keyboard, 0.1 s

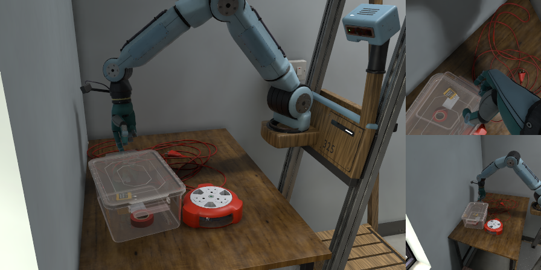R -243 474 1104, 28 67 -68, -26 74 62, 43, tips 15 7 118, 15 87 120, 6 44 74, -10 40 66, -22 38 59. Camera 1367, 0 37 93, 100 0 0

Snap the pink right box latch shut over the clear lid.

> a2 f1 w2 i3 j1 x1
